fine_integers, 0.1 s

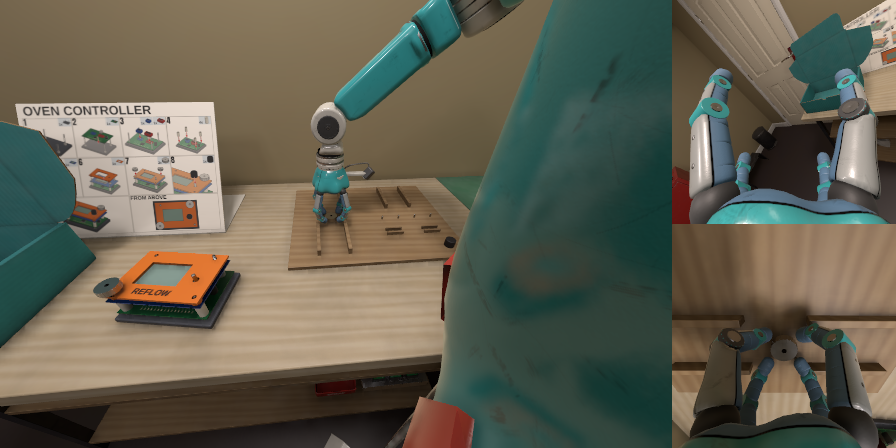R 407 -451 29, 0 0 -100, 8 100 0, 39, tips 0 -26 123, 26 0 123, 0 26 123, -26 0 123. L 344 406 368, 95 -31 -7, -29 -94 17, 126, tips 0 73 123, 73 0 123, 0 -73 123, -73 0 123. Base. Head -55 36. Camera 126 -72 342, 46 -66 -59, -82 -57 0
40684,-45098,2854,-1255,-31360,58,3884,0,-2643,12329,2619,0,12309,0,2581,12267,-2580,0,12302,34411,40611,36831,20805,-1429,18869,12610,0,7273,12311,7281,0,12308,0,-7281,12308,-7281,0,12308,0,0,0,-9588,6308

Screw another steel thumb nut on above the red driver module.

40681,-45019,2403,-1244,-31371,65,3909,0,-2678,12303,2588,0,12230,0,2548,12255,-2525,0,12270,34427,40618,36824,20801,-1428,18875,12610,0,7274,12311,7282,0,12307,0,-7282,12307,-7282,0,12307,-1,-2,1,-9584,6307
